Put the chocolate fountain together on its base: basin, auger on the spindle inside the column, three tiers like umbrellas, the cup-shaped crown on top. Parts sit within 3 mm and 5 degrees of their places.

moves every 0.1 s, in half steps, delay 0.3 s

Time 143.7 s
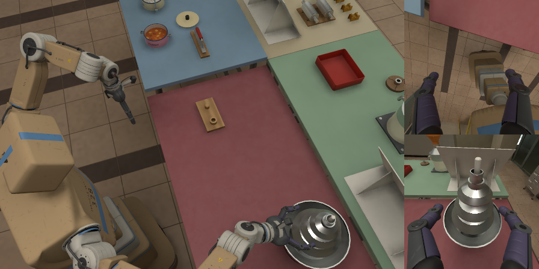C561 R569779320587544522525500403110t500435646i500562647e479736256 L414769434502600501558500419126t500575646i500426647e360699446

R411570515501508494500
R409570514500506496500
R411566515500504496500
R412566516499504497500
R411570515499504497500
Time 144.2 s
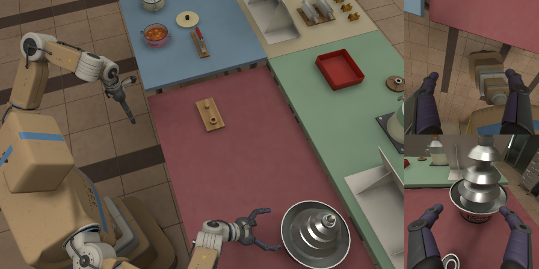C561 R547799323590540516518500402110t500436646i500563647e481744258 L414769434502600501558500418126t500575646i500426647e360699446

R412570514499504497500e510574544
R410568517500502496500e509568555
R415568516
R434564516499502497500
R457556513
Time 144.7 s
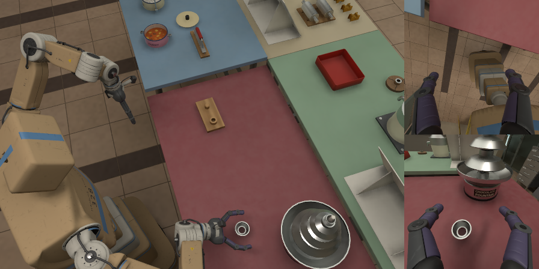C561 R524817327592538513514500401110t500436646i500563647e484760268 L414769434502600501558500418126t500575646i500426647e360698446

R485542509501502498500
R507526507501502498500
R510512504
hold
R498496499500500500500
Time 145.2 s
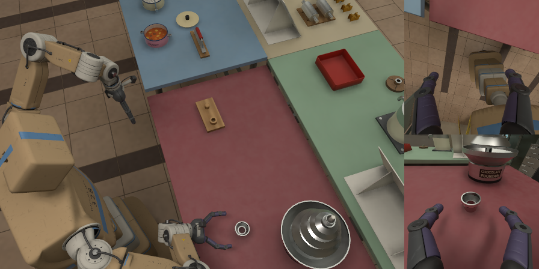C561 R513832330593536512513500401110t500436646i500563647e484769280 L414769434502600501558500418126t500575646i500426647e360699446

hold
R502498501t500506500i500494500
R517504503t500512500i500488500
R534510507i500488500
R545512507t500508500i500488500
R546514505t500505500i500488500
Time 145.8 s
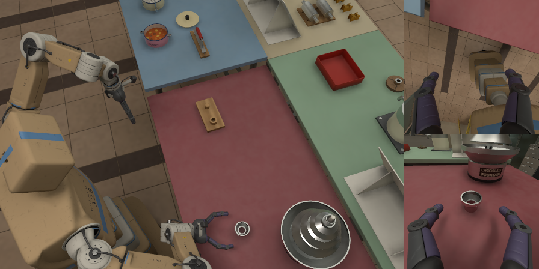C561 R515833330593535512513500401105t500439646i500560647e485769281 L414769434502600501558500418126t500575646i500426647e360699446

R540510504t500504500i500488500
R530506504t500505500i500488500
R518504502500500500500t500507500i500488500
R507500500t500509500i500488500
R500498500t500509500i500495500
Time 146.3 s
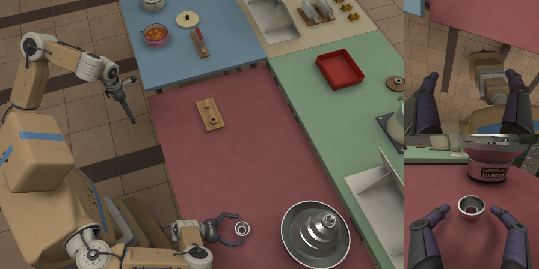C561 R526837332593535512513500401074t500451646i500542647e486764289 L414770434502600501558500418126t500575646i500426647e360698446

Rt500511500i500495500
Rt500504500i500499500
R498496499t500507499i500485497
Rt500515496i500470490
Rt500523494i500462485
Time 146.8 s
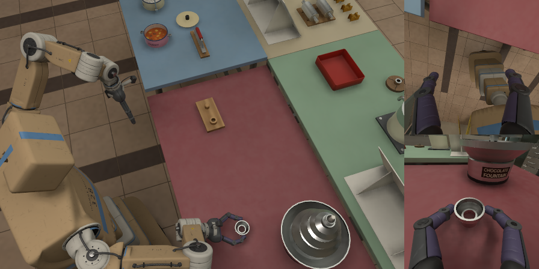C561 R528838332593535512513500401054t500461646i500532647e487763291 L414769434502600501558500418126t500575646i500426647e360698446

R497492501t500524494i500465486
R497484501t500527493i500464486
R498476499
R498470499
R497472501
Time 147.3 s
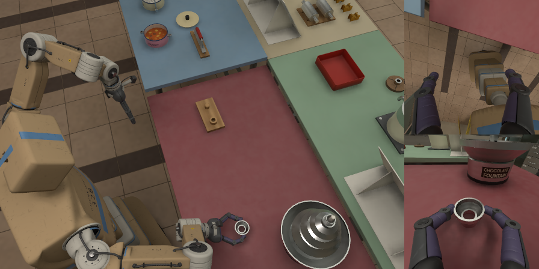C561 R528837332593535512513500401050t500462646i500529646e487763290 L414770434502600501558500418126t500575646i500426647e360699446

R497478501
R497486501
R497492501
hold
hold
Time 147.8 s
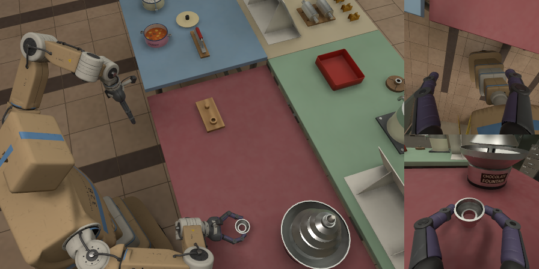C561 R528832332593535512513500401050t500462646i500529646e487762286 L414769434502600501558500418126t500575646i500426647e360698446

hold
hold
hold
R499498502
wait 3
R507482500
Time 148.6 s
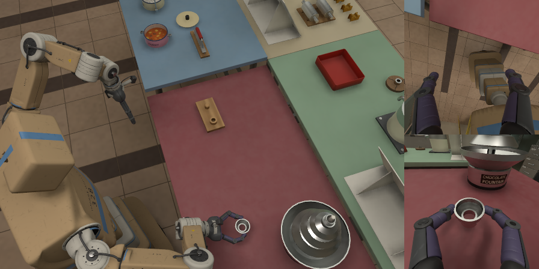C561 R528832332593535512513500401050t500462646i500529646e487761286 L414769434502600501558500418126t500575646i500426647e360699446

R518464502
R535438505500502500500
R548416506
R557404507
R559400508
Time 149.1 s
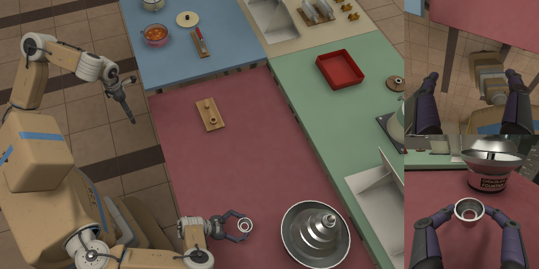C561 R533825333593535511512500401050t500462646i500529646e487758282 L414770434502600501558500418126t500575646i500426647e360699446

R558396505e495458474
R555398503500502500500e498466477
R553396502
R549392500
R546394498
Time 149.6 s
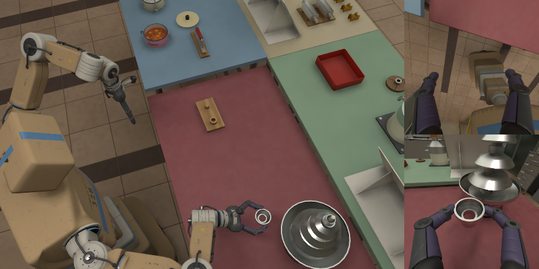C561 R548801334593535511511500401050t500462646i500529646e487747274 L414770434502600501558500419126t500575646i500426647e360699446

R547390496
R546390493
R543390491
R544392490
R550392488
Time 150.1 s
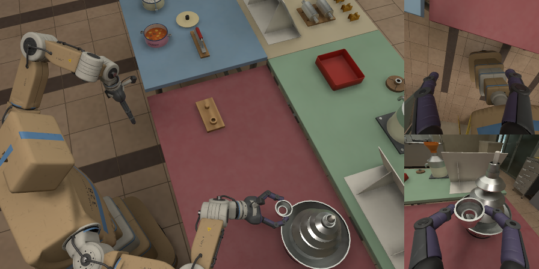C561 R562774333593536510511500401050t500462646i500529646e485737271 L414770434502600501558500418126t500575646i500426647e360698446

R554398484
R559408477
R569422468
R575446462501498498500
R569476460
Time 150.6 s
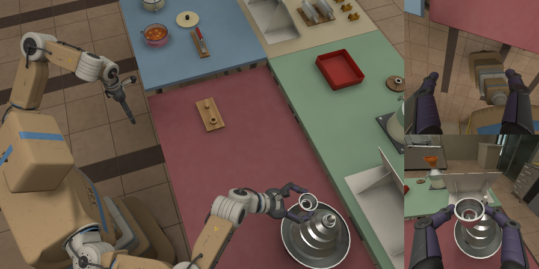C561 R576748329593536510511500401050t500462646i500529646e484728273 L414770434502600501558500418126t500575646i500426647e360698446

R552506469499498497500
R529536480
R510554492
R499554497
R497544501
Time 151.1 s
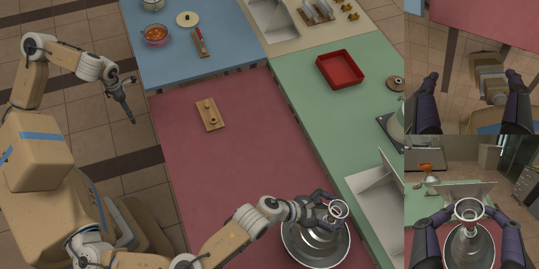C561 R592745321593536512512500401050t500462646i500529646e484728277 L415769434502600501558500418126t500575646i500426647e360698446

R496524500
R494506501
hold
hold
R496504500499498502500
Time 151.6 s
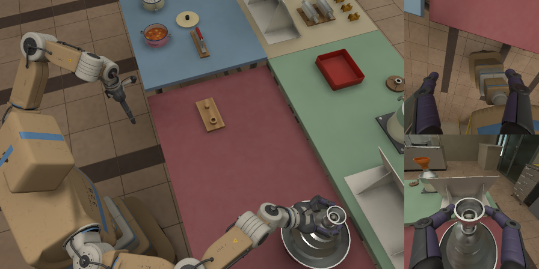C561 R593755321593535512512500401050t500462646i500529646e485732275 L414769434502600501558500418126t500575646i500426647e360698446

R497512501
R497516501501500503500
R494516501
R494512501
R496508500
hold
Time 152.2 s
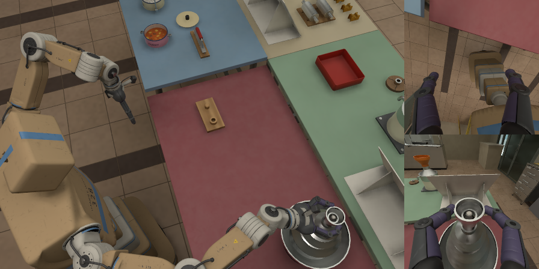C561 R593758321592537512513500401050t500462646i500529646e485734275 L414769434502600501558500418126t500575646i500426647e360698446

hold
R496498500500498500500t500520496i500472491
R496498500500496500500t500507499i500490498
Rt500499500i500501500
R494498499t500497500i500503500
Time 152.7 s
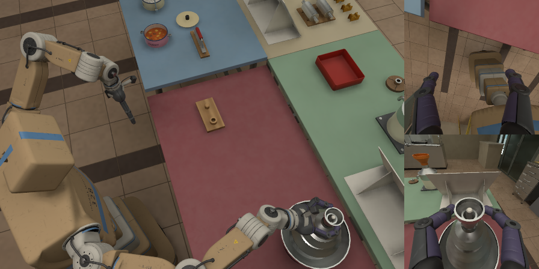C561 R593760321592537512513500401050t500462646i500529646e486734274 L414769434502600501558500418126t500575646i500426647e360698446

R484492499t500495500i500505500
R467482496t500483500i500521500
R443466493499498502500i500521500
R427450488499494502500t500492500i500516500
R429434489499490502500t500501500i500506499
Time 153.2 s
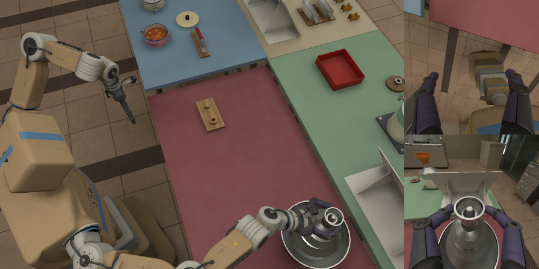C561 R591760321592537514514500401059t500458646i500533647e485734271 L415770434502600501558500418126t500575646i500426647e360698446

R441422489501488503500
R448414489500490504500e481464481
R452418487e486456496
R462432489498500503500e490464505
R476452493498504503500
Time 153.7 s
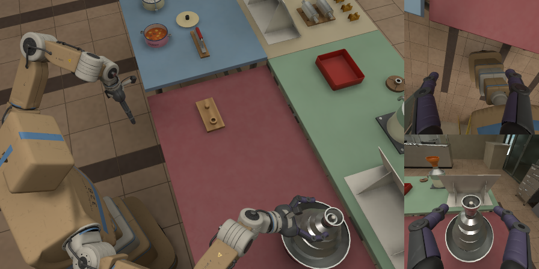C561 R575745318590538520522501402087t500447646i500551646e479729260 L414769434502600501558500419126t500575646i500426647e360698446

R488472497
hold
hold
hold
R496496500
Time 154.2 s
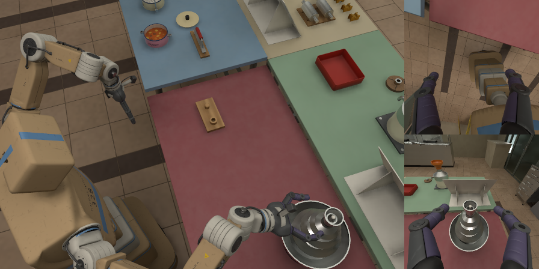C561 R569733316590540519521500402087t500448646i500551646e478723261 L414769434502600501558500419126t500575646i500426647e360699446

hold
hold
hold
hold
hold
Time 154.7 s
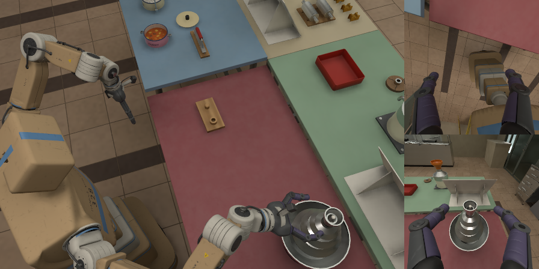C561 R569733316590540519521500402087t500448646i500551646e478723261 L414769434502600501558500418126t500575646i500426647e360699446

hold
hold
hold
hold
hold
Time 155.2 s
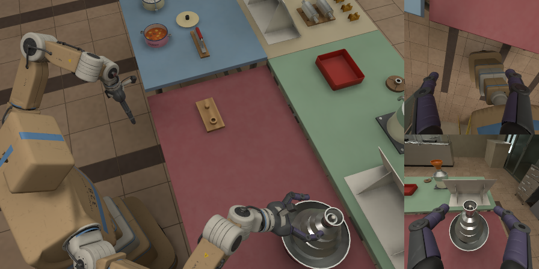C561 R569733316590540519521500402087t500448646i500551646e478723261 L414769434502600501558500418126t500575646i500426647e360699446

done
